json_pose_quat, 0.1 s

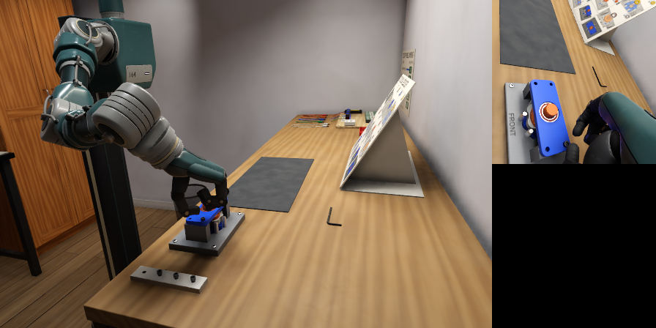R 568 -444 67, 0 1 -100, 63 78 0, 3, tips 18 34 105, 18 60 107, 6 44 73, -10 41 65, -21 40 59. Base. Camera 832 -896 318, -35 89 -30, 94 35 -6
{"arm": {"position": [0.568, -0.444, 0.067], "rotation": [0.003, -0.332, -0.943, -0.003], "gripper": 0.003, "thumb": [0.018, 0.034, 0.105], "index": [0.018, 0.060, 0.107], "middle": [0.006, 0.044, 0.073], "ring": [-0.010, 0.041, 0.065], "little": [-0.021, 0.040, 0.059]}, "base": [0.000, 0.000, 0.000]}

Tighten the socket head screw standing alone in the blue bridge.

{"arm": {"position": [0.567, -0.444, 0.059], "rotation": [0.004, -0.328, -0.945, -0.004], "gripper": 0.005, "thumb": [0.018, 0.032, 0.106], "index": [0.018, 0.062, 0.108], "middle": [0.006, 0.043, 0.075], "ring": [-0.010, 0.040, 0.066]}}
